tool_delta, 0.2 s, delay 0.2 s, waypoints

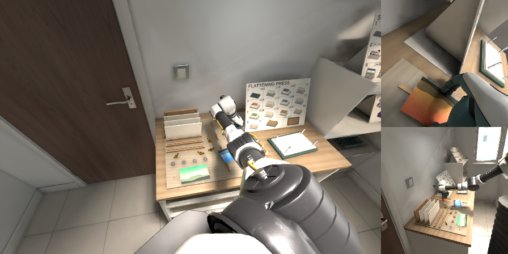R 257 677 632, -16 99 -2, 97 17 16, 62, tips 15 10 124, 24 85 125, 7 87 125, -10 41 59, -21 41 53. Base. Head -40 46. Camera 707, 0 72 69, 100 0 0

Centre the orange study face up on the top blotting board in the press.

R499498489499500502485t500506500i500500500m500496500r499501498l500500500 E501500
